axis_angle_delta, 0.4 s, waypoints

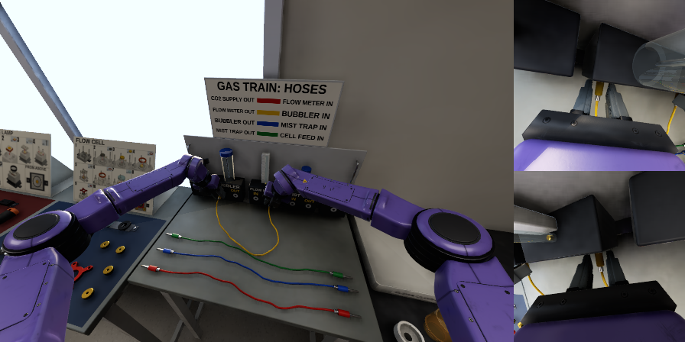R 646 13 920, 40 24 -89, -8 -95 -29, 27. L 666 236 920, 35 -25 -90, -9 -97 24, 27. Base. Camera 138 10 1425, 82 10 -57, 12 -99 0

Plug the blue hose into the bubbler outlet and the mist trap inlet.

right position: -1.3 -0.3 0.8; rotation: -0.01 0.03 -1.00 0.5
left position: -1.4 0.4 0.8; rotation: -0.06 0.44 0.89 1.1
